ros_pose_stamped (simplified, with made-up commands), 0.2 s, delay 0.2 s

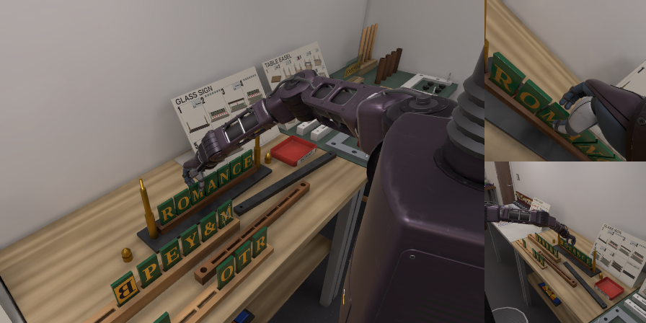R 575 -390 99, -1 -3 -100, 94 -34 0, 28, tips 13 18 105, 20 59 105, 6 60 105, -8 34 53, -18 33 47. Base. Camera 142 265 729, 32 -75 -58, -92 -38 -1
pose: {position: {x: 0.5748, y: -0.3904, z: 0.0993}, orientation: {x: 0.819, y: 0.573, z: -0.012, w: 0.009}}
gripper: {position: 0.0284}
thumb: {thumb_x: 0.0130, thumb_y: 0.0184, thumb_z: 0.1046}
index: {index_x: 0.0201, index_y: 0.0592, index_z: 0.1052}
middle: {middle_x: 0.0056, middle_y: 0.0597, middle_z: 0.1055}
ring: {ring_x: -0.0084, ring_y: 0.0343, ring_z: 0.0533}
little: {little_x: -0.0183, little_y: 0.0332, little_z: 0.0467}
base: {forward: 0.0000, left: 0.0000, turn_left: 0.000}

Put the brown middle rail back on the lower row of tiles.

pose: {position: {x: 0.5748, y: -0.3910, z: 0.1093}, orientation: {x: 0.819, y: 0.573, z: -0.012, w: 0.009}}
gripper: {position: 0.0280}
thumb: {thumb_x: 0.0130, thumb_y: 0.0193, thumb_z: 0.1046}
index: {index_x: 0.0200, index_y: 0.0593, index_z: 0.1052}
middle: {middle_x: 0.0057, middle_y: 0.0596, middle_z: 0.1055}
ring: {ring_x: -0.0084, ring_y: 0.0343, ring_z: 0.0553}
little: {little_x: -0.0182, little_y: 0.0332, little_z: 0.0480}
base: {forward: -0.0002, left: -0.0001, turn_left: 0.000}
